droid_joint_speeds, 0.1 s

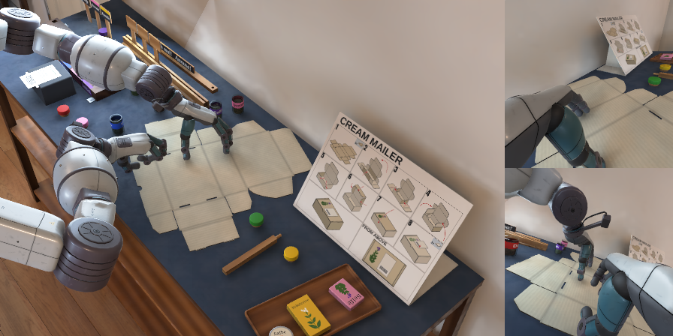R joints 88 29 -101 116 4 -81 108, 654 63 55, 33 15 -93, 94 -7 32, 30, tips 24 24 136, 24 94 138, 8 55 93. L joints 80 39 -76 86 54 -38 49, 831 84 26, -1 -37 -93, -99 16 -5, 99, tips 22 1 154, 30 -116 155, 6 -120 154. Torso joints 490. Base. Camera 501 -1241 1324, 24 66 -71, 94 -34 0

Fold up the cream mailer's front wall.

[-0.18, 0.02, -0.05, 0.04, -0.19, -0.01, 0.07, 0.73, -0.003, -0.011, -0.003, 0.000, 0.000, 0.000, 0.000, 0.000, 0.000, 0.01, -0.03, -0.01, -0.07, 0.05, 0.02, -0.06, 0.30, 0.004, 0.008, -0.009, 0.000, 0.000, 0.000, 0.000, 0.000, 0.000, 0.000, 0.000, 0.000, 0.00]
